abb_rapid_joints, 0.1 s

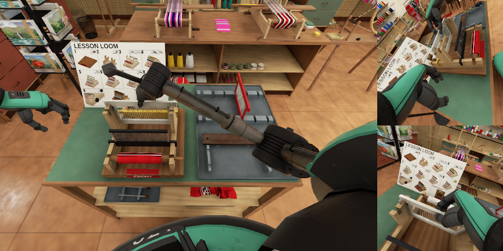R joints 36 20 -45 104 11 -81 76, 532 -19 1018, 14 36 -92, 94 -34 1, 3, tips 15 39 124, 23 58 125, 6 57 125, -10 43 56, -22 42 51. L joints 50 44 -38 73 87 -79 -59, 543 256 1007, 0 0 -100, -32 95 0, 44, tips 15 -17 124, 24 -76 125, 6 -77 125, -10 -40 66, -21 -39 60. Torso joints 376. Base. Head -20 51. Camera 81 -26 1427, 58 -22 -79, -35 -94 1
T_ROB_R: MoveAbsJ [36.2,19.5,-44.6,104.1,11.1,-81.2,75.5], vmax, fine, tool0;
T_ROB_R: g_MoveTo 3.2;
T_ROB_R: Set_thumb [14.8,39.4,124.2];
T_ROB_R: Set_index [23.3,57.6,125.1];
T_ROB_R: Set_middle [5.7,57.4,124.8];
T_ROB_R: Set_ring [-10.3,43.0,55.7];
T_ROB_R: Set_little [-21.9,42.1,50.6];
T_ROB_L: MoveAbsJ [49.6,43.5,-38.0,72.8,87.5,-79.0,-58.9], vmax, fine, tool0;
T_ROB_L: g_MoveTo 44.5;
T_ROB_L: Set_thumb [15.2,-17.0,124.0];
T_ROB_L: Set_index [23.7,-76.2,125.1];
T_ROB_L: Set_middle [6.0,-76.8,124.8];
T_ROB_L: Set_ring [-10.0,-39.9,65.7];
T_ROB_L: Set_little [-21.5,-39.0,60.0];
Set_torso [375.8];
Set_base [0.0,0.0,0.0];
Set_head [-20.3,50.7];

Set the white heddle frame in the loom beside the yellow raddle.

T_ROB_R: MoveAbsJ [35.5,19.8,-45.2,104.2,9.6,-80.0,76.0], vmax, fine, tool0;
T_ROB_R: g_MoveTo 0.0;
T_ROB_R: Set_thumb [16.8,54.1,119.3];
T_ROB_R: Set_index [22.8,50.9,123.1];
T_ROB_R: Set_middle [5.8,49.7,121.0];
T_ROB_R: Set_ring [-10.6,43.2,55.6];
T_ROB_R: Set_little [-21.2,41.2,51.4];
T_ROB_L: g_MoveTo 44.8;
T_ROB_L: Set_thumb [15.3,-16.7,124.0];
T_ROB_L: Set_index [23.7,-76.4,125.1];
T_ROB_L: Set_middle [6.0,-77.0,124.8];
T_ROB_L: Set_little [-21.3,-39.0,60.2];
Set_base [0.0,-0.1,0.0];
Set_head [-20.2,50.7];
